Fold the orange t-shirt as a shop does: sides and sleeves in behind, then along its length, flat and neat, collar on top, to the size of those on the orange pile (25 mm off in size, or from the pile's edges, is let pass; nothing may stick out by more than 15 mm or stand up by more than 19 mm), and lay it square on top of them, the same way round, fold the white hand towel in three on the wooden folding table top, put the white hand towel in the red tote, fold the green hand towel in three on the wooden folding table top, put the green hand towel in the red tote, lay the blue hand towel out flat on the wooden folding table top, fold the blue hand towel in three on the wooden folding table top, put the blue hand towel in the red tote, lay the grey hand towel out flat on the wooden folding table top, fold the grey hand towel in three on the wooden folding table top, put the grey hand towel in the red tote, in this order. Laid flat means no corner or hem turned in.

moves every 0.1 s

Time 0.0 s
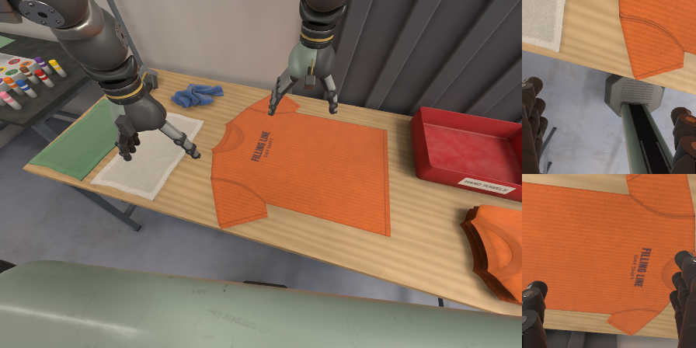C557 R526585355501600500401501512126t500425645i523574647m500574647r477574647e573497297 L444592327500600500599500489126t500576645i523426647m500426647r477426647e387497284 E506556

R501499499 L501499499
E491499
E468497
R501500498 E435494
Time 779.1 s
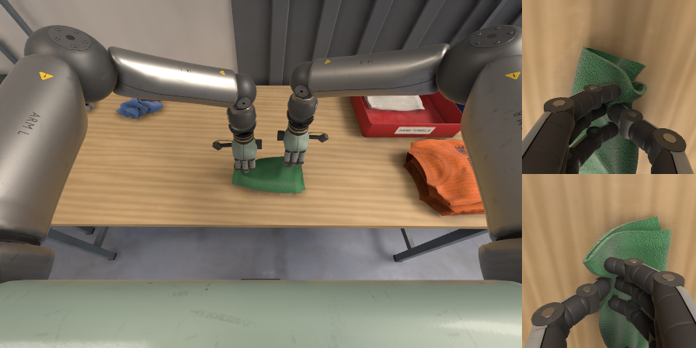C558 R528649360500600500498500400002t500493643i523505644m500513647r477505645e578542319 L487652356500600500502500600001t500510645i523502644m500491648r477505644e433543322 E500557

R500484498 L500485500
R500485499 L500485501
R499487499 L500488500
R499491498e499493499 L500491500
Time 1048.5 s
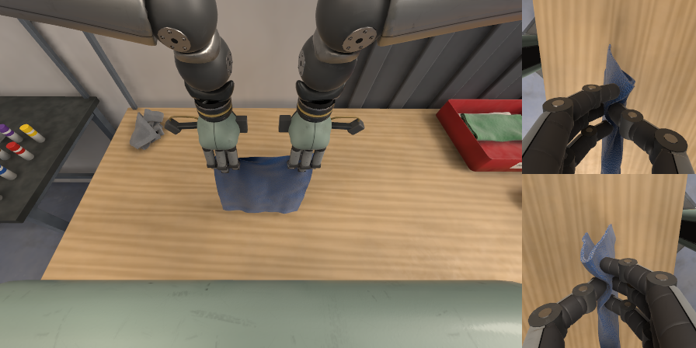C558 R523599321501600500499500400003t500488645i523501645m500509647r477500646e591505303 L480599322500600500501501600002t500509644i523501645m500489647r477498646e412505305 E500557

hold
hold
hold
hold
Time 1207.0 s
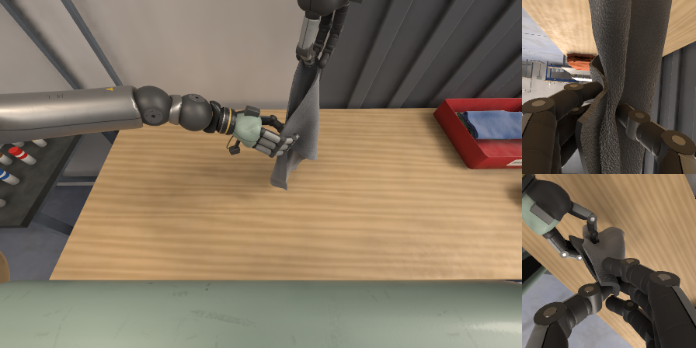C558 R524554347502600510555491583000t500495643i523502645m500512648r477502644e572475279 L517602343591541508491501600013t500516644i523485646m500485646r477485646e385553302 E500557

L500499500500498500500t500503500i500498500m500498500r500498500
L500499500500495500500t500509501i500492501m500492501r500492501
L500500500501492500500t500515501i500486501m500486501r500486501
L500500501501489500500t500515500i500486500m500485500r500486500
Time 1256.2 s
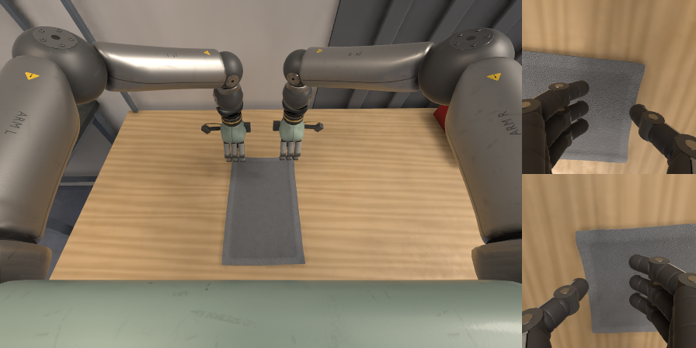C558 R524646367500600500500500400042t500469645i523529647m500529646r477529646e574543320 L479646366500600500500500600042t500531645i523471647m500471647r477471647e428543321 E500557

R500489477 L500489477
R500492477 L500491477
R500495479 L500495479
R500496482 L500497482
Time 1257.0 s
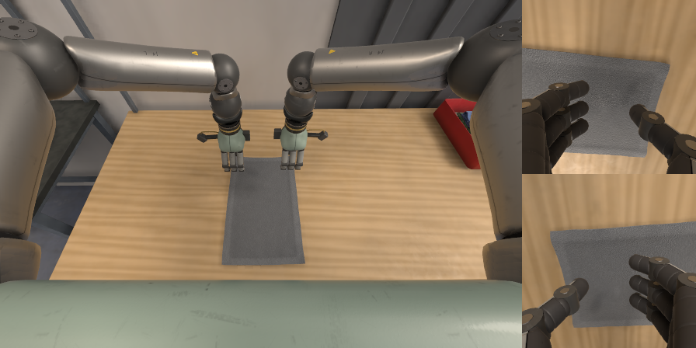C558 R524642355500600500500500400042t500469645i523529647m500529646r477529646e581541318 L479642355500600500499500600042t500531645i523471647m500471647r477471647e421540320 E500557

hold
hold
hold
hold
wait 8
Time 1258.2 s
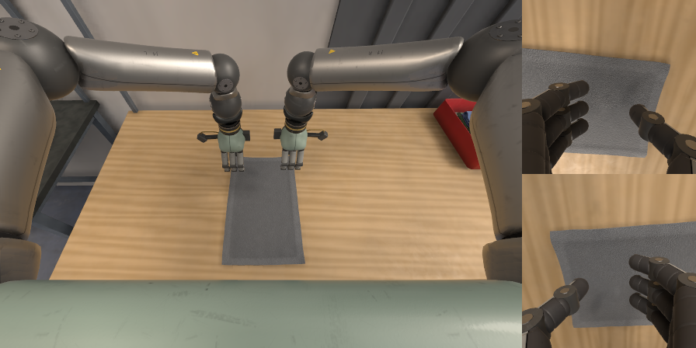C558 R524642355500600500500500400042t500469645i523529647m500529646r477529646e581541318 L479642355500600500500500600042t500531645i523471647m500471647r477471647e421540320 E500557

R500505497 L500505497
R500511495 L501511495
R500515493 L502515494
R500517493 L503516494
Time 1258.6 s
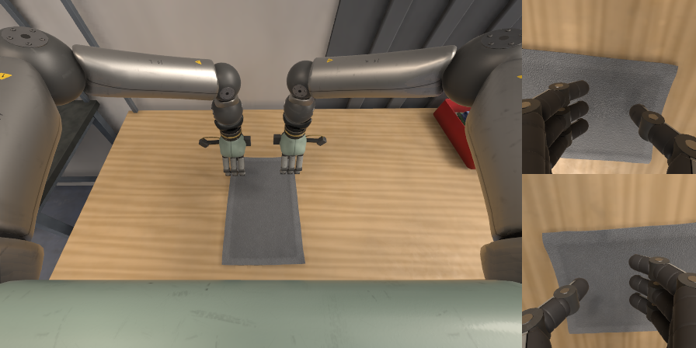C558 R524647353500600500500500400042t500469645i523529647m500529646r477529646e581543319 L479647353500600500500500600042t500531645i523471647m500471647r477471647e421543320 E500557

R501519493e496509501 L502518494e504509502
R501520492 L502520493
R499519493 L502520493
R500520493 L502520493
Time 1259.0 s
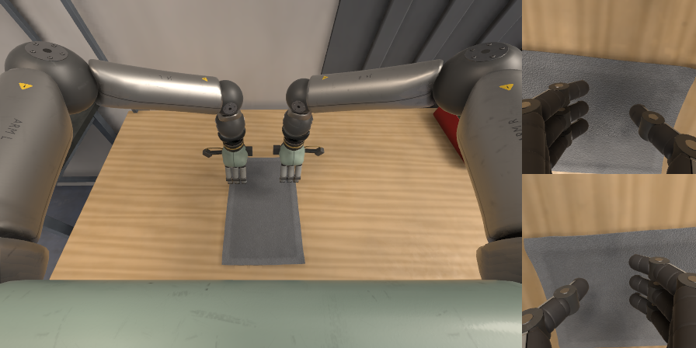C558 R524656351500600500500500400042t500469645i523529647m500529646r477529646e580548319 L480657351499600500500500600042t500531645i523471647m500471647r477471647e423548321 E500557

R500520494 L502520494
R500520495 L502520495
R500520495 L501519495
R500518496 L500518496
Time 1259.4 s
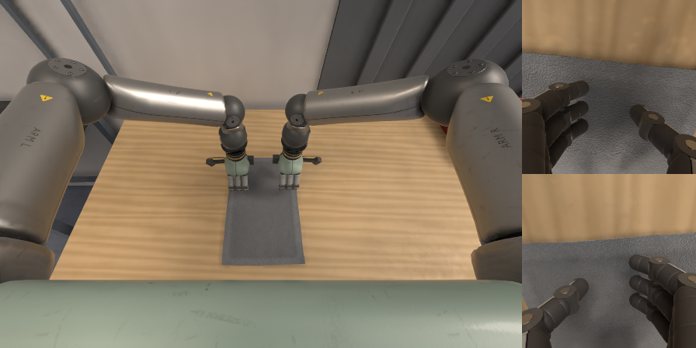C558 R524666349500600500500500400042t500469645i523529647m500529646r477529646e579554319 L481665349500600500500500600042t500531645i523471647m500471647r477471647e425554321 E500557

R500516497 L500516498
R500513498 L500513498
R500507498 L500507499
R500501499
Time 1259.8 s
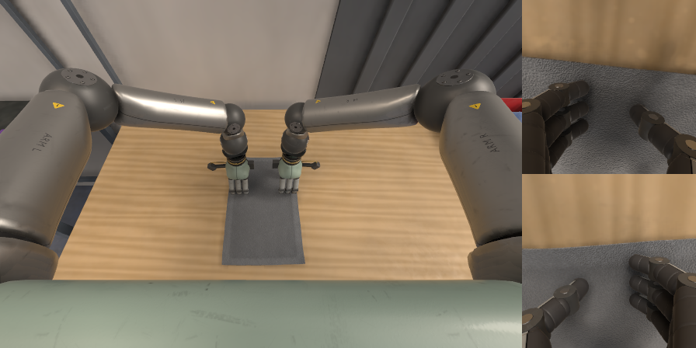C558 R524670349500600500500500400042t500469645i523529647m500529646r477529646e578557319 L481670349500600500500500600042t500531645i523471647m500471647r477471647e426558321 E500557

L500499498
hold
hold
hold
R500499500 L500499500
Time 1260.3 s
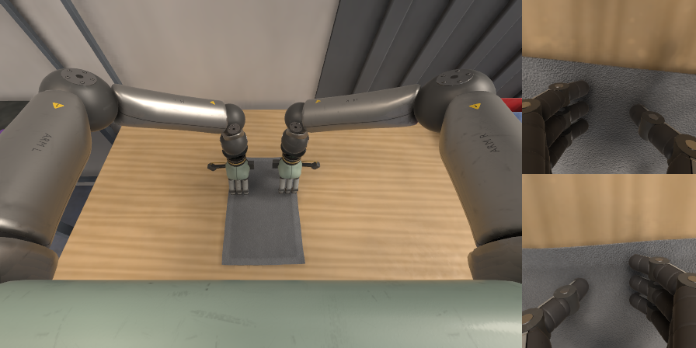C558 R524670349500600500500500400042t500469645i523529647m500529646r477529646e578557319 L481670349500600500500500600042t500531645i523471647m500471647r477471647e426558321 E500557

hold
R500499500
hold
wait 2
L500500499
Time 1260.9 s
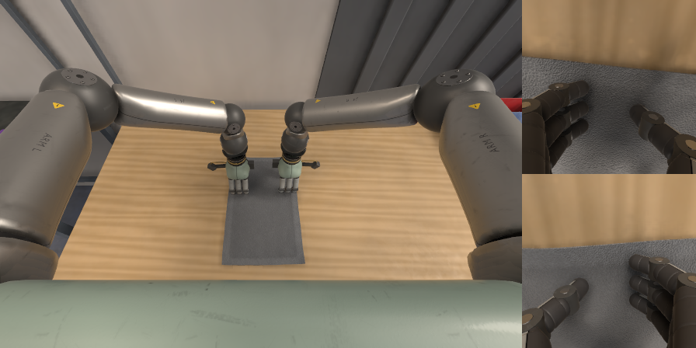C558 R524670349500600500500500400042t500469645i523529647m500529646r477529646e578557319 L481670349500600500500500600042t500531645i523471647m500471647r477471647e426558321 E500557

R500501499 L500501499
R500502499 L500502499
R500502498 L500502499
R500502498 L500502499
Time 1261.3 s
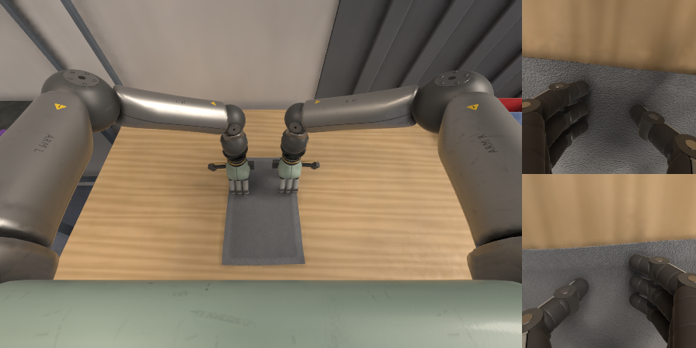C558 R524671349500600500500500400042t500469645i523529647m500529646r477529646e578558319 L481671349500600500500500600042t500531645i523471647m500471647r477471647e426558321 E500557

R500502499
R500502499 L500501499
R500502499
L500502500
Lr500499499
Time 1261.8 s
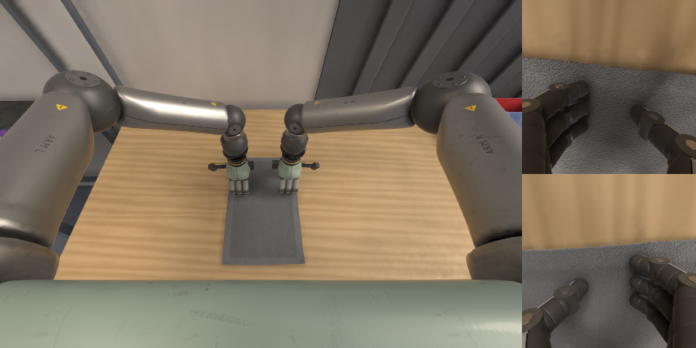C558 R524672349500600500500500400042t500469645i523529646m500529646r477529646e578559319 L481671349500600500500500600042t500531645i523471647m500471647r477471647e426559321 E500557

hold
Lm500499500
Rr500501501
hold
Lr500500501
Rt500503500i500497500m500497500r500497500 Lt500497500i500503500m500503500r500502501
Rt500505500i500496500m500496500r500495500 Lt500496500i500505500m500505500r500504500
Ri500496500m500495500r500494500 Lt500495500r500505500
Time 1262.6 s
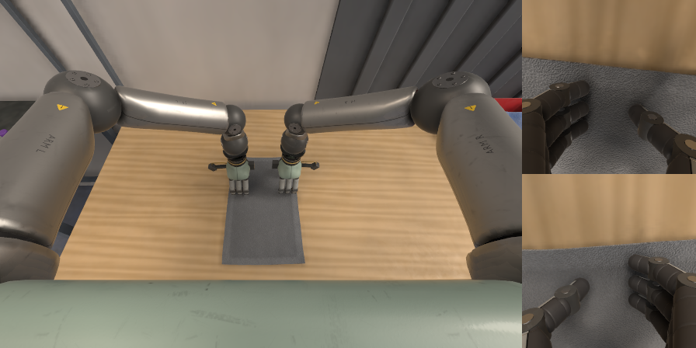C558 R524672349500600500500500400039t500471645i523528646m500527646r477527647e578559320 L481672349500600500500500600039t500529645i523473647m500472646r477472646e427559321 E500557

Rt500505500i500496500m500496500r500495500 Li500505500m500505500r500505500
Rt500505500i500496500m500496500r500495500 Lt500496500i500505500m500505500r500504500
Rt500505500i500496500m500496500r500495500 L499502499t500496500i500505500r500504500
Rt500505500i500496500m500496500r500495500 Lt500496500i500505500m500505500r500504500
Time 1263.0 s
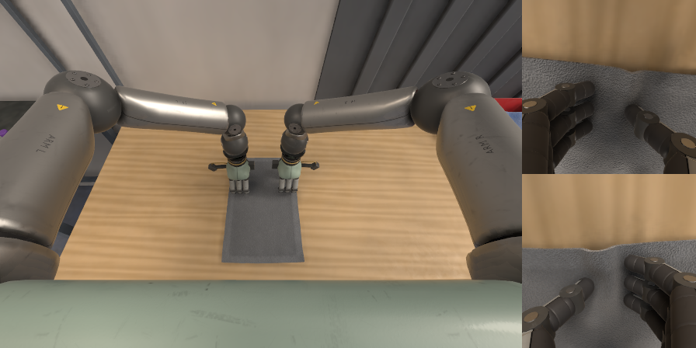C558 R524672349500600500500500400029t500476645i523524646m500523646r477522647e578559320 L481672349500600500500500600030t500525645i523478646m500477646r477476646e427559321 E500557

Rt500505500i500496500m500496500r500495500 Lt500496500i500505500r500504500
Rt500505500i500496500m500496500r500494500 Lt500496500i500505500m500504500r500504500
Rt500505500i500496501m500496500r500494500 Lt500496500i500505500m500504500r500504500
Rt500505500i500496501m500496500r500494500 Lt500495500i500505500m500504500r500504500
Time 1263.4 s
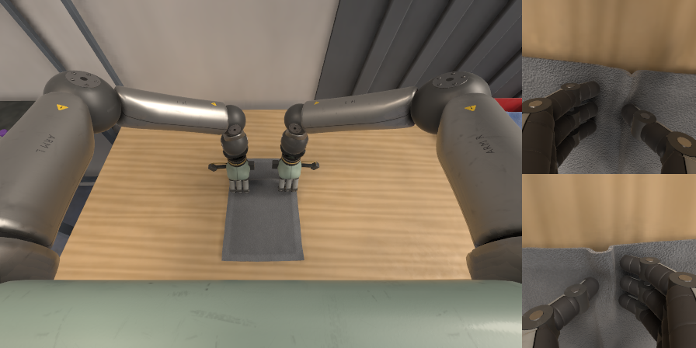C558 R524672349500600500500500400021t500480645i523520646m500519646r477517647e578559320 L481672349500600500500500600024t500522645i523482647m500481646r477480646e426559321 E500557

Rt500505500i500496500m500496500r500494500 L499501499i500505500m500504500r500504500
Rt500505500i500495500m500496500r500494500 Lt500495500i500505500m500504500r500504500
Rt500505500i500495500m500496500r500494500 L499502500t500495500i500505500m500504500r500504500
Rt500505500i500496500m500496500r500494499 Lt500495500i500505500m500504501r500504501
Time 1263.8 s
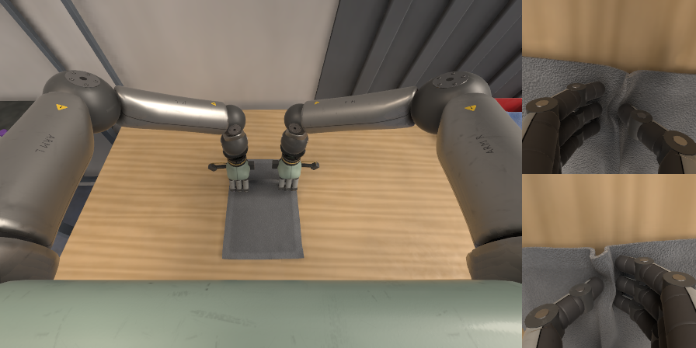C558 R524672349500600500500500400011t500486645i523515646m500514646r477510647e578558320 L481671349500600500500500600014t500518645i523487647m500486646r477485646e426559321 E500557

Rt500505500i500495500m500496500r500494499 Lt500495500i500505500m500504501r500504501
Rt500506500m500495500r500494500 Lt500495500i500505500m500504500r500505500
Rt500506499i500496500m500495500r500495500 L499502499t500494500i500506500m500505500r500506500
Rt500501499i500495500m500494500r500494500 Lt500494500i500506500m500505500r500506500
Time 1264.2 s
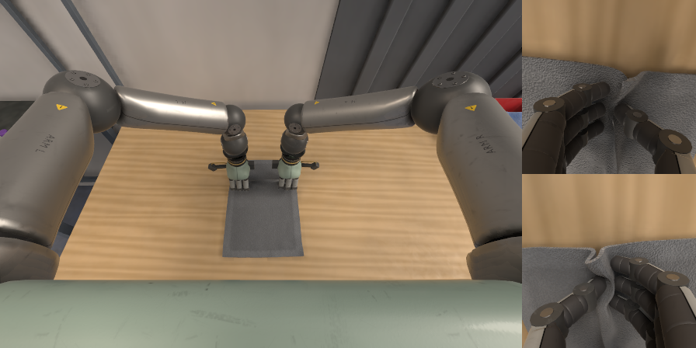C558 R524671350500600500500500400006t500488646i523510646m500512647r477505647e578558320 L481671349500600500500500600007t500514646i523492647m500489647r477489647e426559321 E500557

Rm500494499 L499502499t500499500i500506500m500506500r500506500
Ri500495500m500498499 L499502499i500506499m500507499r500506499
Ri500495500 Lt500499499m500508499r500507499
Ri500495500 L499502500m500503499r500507499
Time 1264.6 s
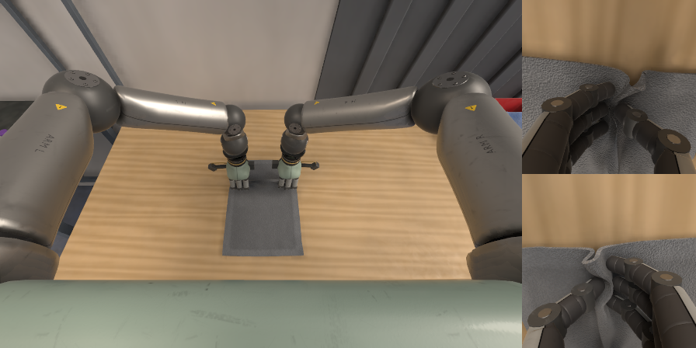C558 R524671349500600500500500400006t500486646i523506647m500510647r477502648e578558320 L481671349500600500500500600005t500515646i523497647m500492648r477495647e426558321 E500557

Ri500494500 Lt500493498m500504498r500502499
Rt500505498i500498499m500498499r500496498 Lt500488496i500505498m500506497r500503498
R501502500t500509497i500497498m500495499r500494498 L499502500t500485494i500506497m500508496r500504497
Rt500513495i500495497m500493498r500493497
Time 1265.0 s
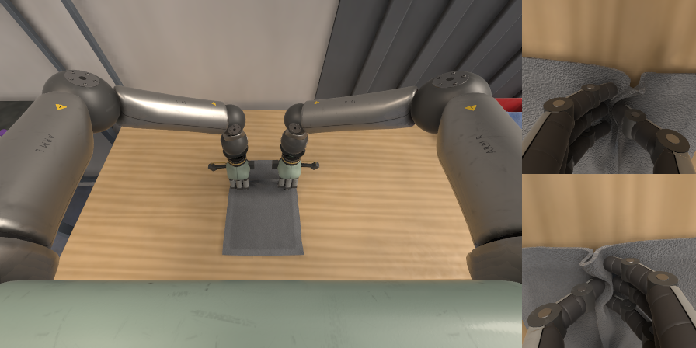C558 R524671349500600500500500400005t500487645i523504647m500510647r477501647e578558320 L481671349500600500500500600003t500513646i523499647m500492648r477496646e426558321 E500557

R501501499r500493497
Rt500512495 Lr500504498
R501502499 L499501499
hold
hold
L499502499
hold
hold
hold
R501502499
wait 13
R501498499 L499498499
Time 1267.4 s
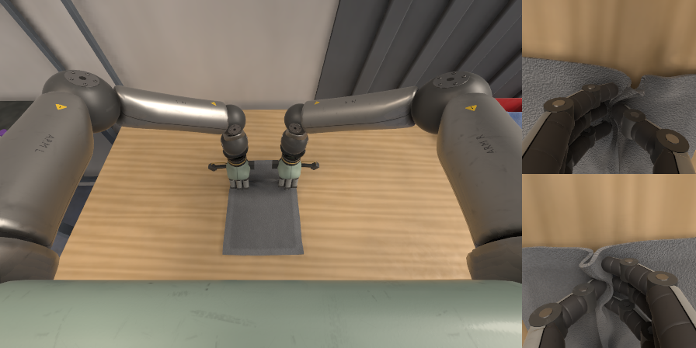C558 R524672349500600500501500400004t500488645i523502646m500509647r477500647e578558320 L481671349500600500500500600003t500512645i523500646m500491647r477497646e426558321 E500557

R501494498 L499494498500499500500
R500490497 L499490497
R500486497 L499487496
R500484496 L499485496
